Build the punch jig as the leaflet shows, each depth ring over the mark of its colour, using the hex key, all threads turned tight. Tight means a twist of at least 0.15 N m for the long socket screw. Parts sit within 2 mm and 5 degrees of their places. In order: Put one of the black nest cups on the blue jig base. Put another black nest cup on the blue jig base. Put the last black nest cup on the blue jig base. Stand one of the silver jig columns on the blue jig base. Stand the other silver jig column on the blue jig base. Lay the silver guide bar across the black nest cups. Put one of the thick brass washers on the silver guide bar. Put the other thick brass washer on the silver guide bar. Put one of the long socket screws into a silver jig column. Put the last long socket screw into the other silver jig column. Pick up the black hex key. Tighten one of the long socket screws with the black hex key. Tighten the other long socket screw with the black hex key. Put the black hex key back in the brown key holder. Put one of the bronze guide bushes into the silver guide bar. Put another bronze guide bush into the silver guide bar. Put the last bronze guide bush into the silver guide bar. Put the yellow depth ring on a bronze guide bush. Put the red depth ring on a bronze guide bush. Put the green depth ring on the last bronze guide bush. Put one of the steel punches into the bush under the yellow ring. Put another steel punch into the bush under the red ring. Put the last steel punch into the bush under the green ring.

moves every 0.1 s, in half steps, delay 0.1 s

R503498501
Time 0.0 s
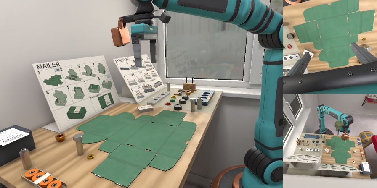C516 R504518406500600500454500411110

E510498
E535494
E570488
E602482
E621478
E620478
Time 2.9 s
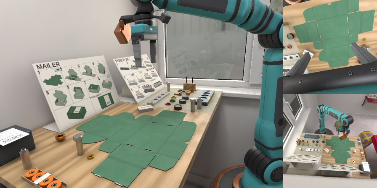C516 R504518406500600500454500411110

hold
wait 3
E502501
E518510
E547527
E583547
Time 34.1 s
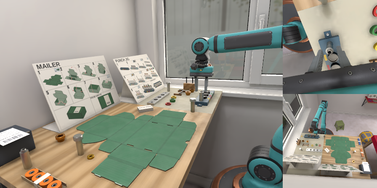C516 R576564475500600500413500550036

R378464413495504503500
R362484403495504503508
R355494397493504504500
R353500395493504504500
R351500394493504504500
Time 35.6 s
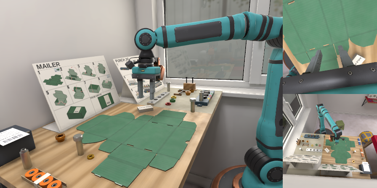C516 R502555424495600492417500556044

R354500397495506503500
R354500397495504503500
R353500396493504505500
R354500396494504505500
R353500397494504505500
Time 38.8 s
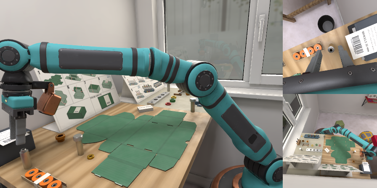C516 R409561359487598484423500564044

R503544503
R504544502
R504542502
R504540502
R503536500
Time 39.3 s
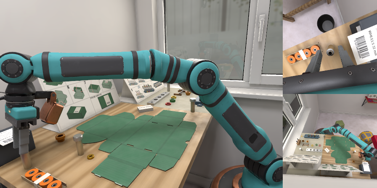C516 R409569359487598484423500564044

R503524500
hold
hold
hold
R503498500500498500460
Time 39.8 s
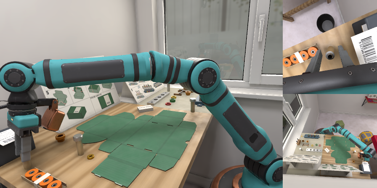C516 R409574359487598484423500564044

R503498500500498500460
R503498500500500500460
hold
hold
hold
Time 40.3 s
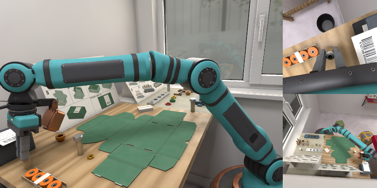C516 R409575359487598484423500564021

R501476502
R505454503
R518422516
R540406532498498501500
R573418559
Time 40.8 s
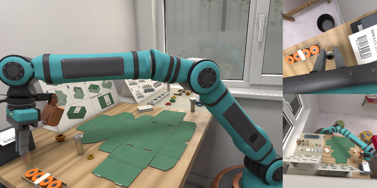C516 R410569360487598484423500564021

R602442582500496500500
R623470599
R633484609500496500500
R636492611
R636494612500496500500
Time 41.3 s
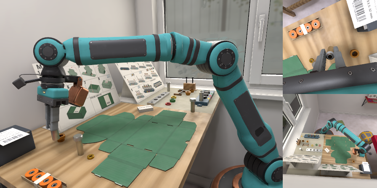C516 R426560374487598483422500562021

R637496611
R636496612502496499500
R637496611
R637496612502496499500
R638496611
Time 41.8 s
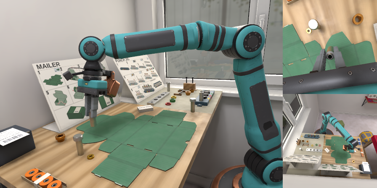C516 R454560397487598483420500560021

R637496612502496499500
R637496612
R636496613502496499500
R636496614
R636496611502496499500
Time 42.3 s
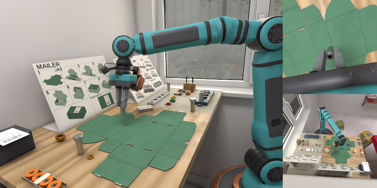C516 R479560417488598482419500559021

R637496611
R636496611502496499500
R637496611
R637496611500496500500
R636496612
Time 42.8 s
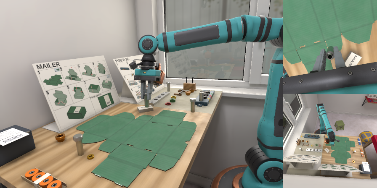C516 R504560438488598482418500557021

R636496613502496499500
R634496612
R636496611502496499500
R637496611502496499500
R636496611
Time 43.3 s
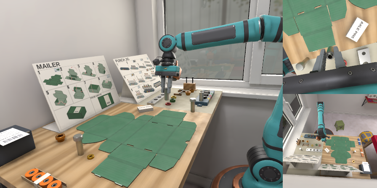C516 R529560459488598482416500555021

R635496612502496499500
R635496613
R636496612502496499500
R635496611
R636496611502496499500
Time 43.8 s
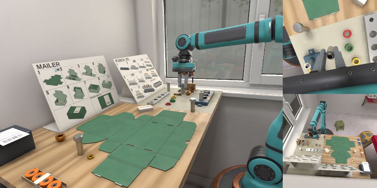C516 R554560480488597481415500553021

R635496611
R637496611502496496500
R636496611
R638496613502496496500
R635500613
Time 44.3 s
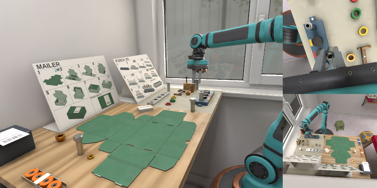C516 R579560501489598481414500551021

R627510604502496499500
R612522592
R582536565
R552544542501498497500
R525536520
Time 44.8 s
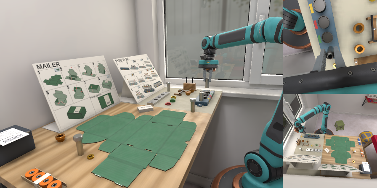C516 R600564518489598482413499550021

hold
R504508502
hold
hold
hold
hold
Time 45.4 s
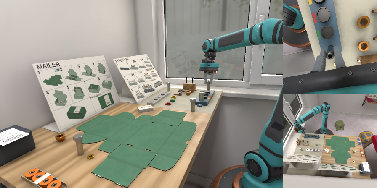C516 R602568520490598482413500549021

hold
R501498497
R500498496
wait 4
R499502498499500503500
R499506498
R499512498
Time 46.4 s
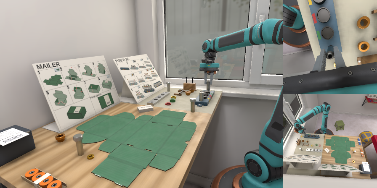C516 R602568519490598482413500549021

R502514499498500501500
R502516499
R502516499
hold
hold
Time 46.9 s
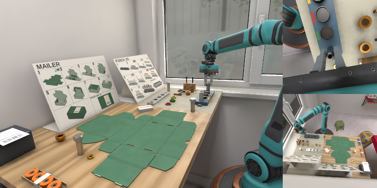C516 R602571519489597481413500549021

hold
R501504497500500500515
hold
R501502497
hold
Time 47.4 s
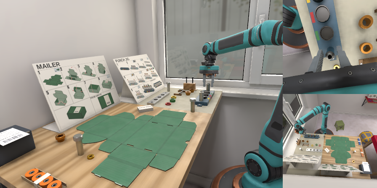C516 R602572519489597481413500549036

hold
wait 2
R502478499
R500460496
R488446479502500499500
R470448459503500498500
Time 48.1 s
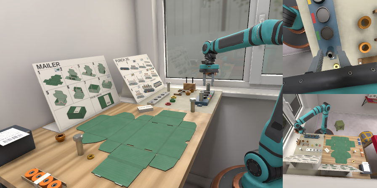C516 R602569519489597481413500549036

R439466433507500496500
R408486419510500494530
R376504430512500493500
R351510456513500495500
R336512482511500496500
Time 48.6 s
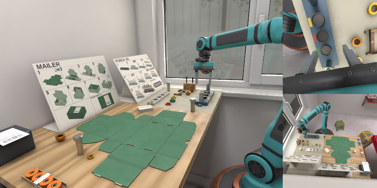C516 R588565508493599486413501549066

R327512499510502497500
R326512504510502497500
R325514507510502497500
R325514508510500497500
R325514508511500496500
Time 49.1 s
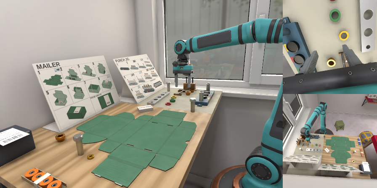C516 R556567508497600493413501550066

R329514508510500497500
R343514507510500497500
R379522507
R420530505504500500500
R457526502
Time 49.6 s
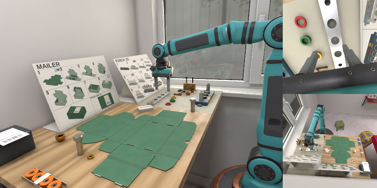C516 R527570509500600499413501550066

hold
R493506500
hold
hold
hold
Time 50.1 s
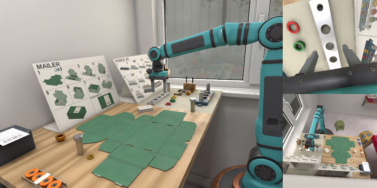C516 R523573510500600500413500550066

R502512499
R502526499
R502540499
R502546499501500497500
R502544499
R502538499
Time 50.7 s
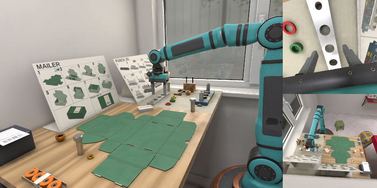C516 R523578510500600500413500550066

R502526499
hold
hold
hold
R502498499501500502460
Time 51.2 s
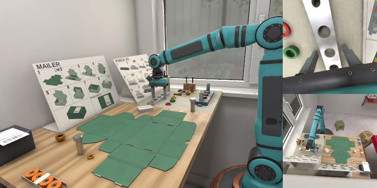C516 R523584510501600500413501550066

R502498499501500502460
R502498499500500500460
R502498499500500500460
R502498499500500500490
R502498499500500500490
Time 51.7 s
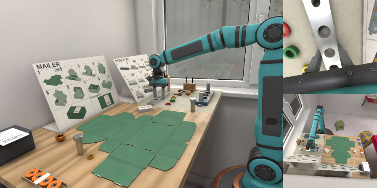C516 R523584510500600500413500550044

R502498499500500500490
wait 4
R499478498
R503456498
R518424495
R543404491
R582406486
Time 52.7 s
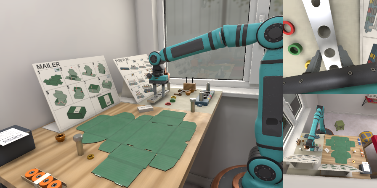C516 R524578510501600500413501550044

R617424479
R646448474
R660462470
R665470470
R667472469
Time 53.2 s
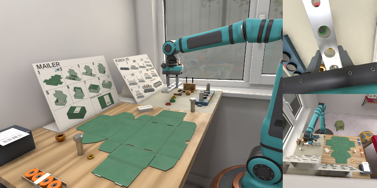C516 R547566506500600500413500550044

R668472471
R667472469
R661474470
R648478473
R614496478
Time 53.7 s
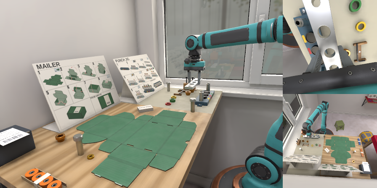C516 R577561501500600500413500549044

R579510485
R542516492
hold
R509504500
hold
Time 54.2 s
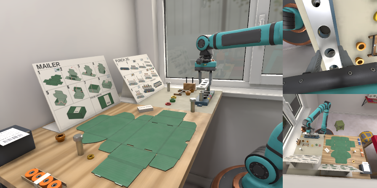C516 R589563498500600500413500549044

hold
hold
R502502499
R502506499501500502500
R502512499
R502512499
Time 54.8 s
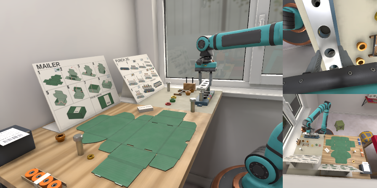C516 R590564498500600500413500550044

R502514499
R502514499
hold
hold
hold
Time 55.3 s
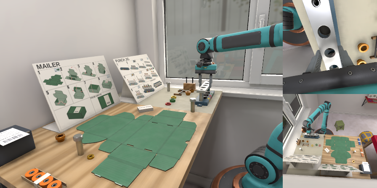C516 R590567498500600500413500550044

hold
hold
R502500499500500500514
hold
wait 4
R501480497
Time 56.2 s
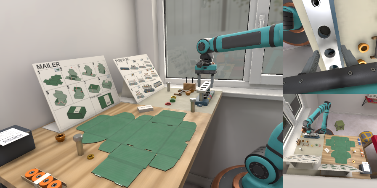C516 R590567498500600500413500549058

R497460495
R481442474502494499500
R461440448503488498500
R439454422505480497500
R424474403505474497486
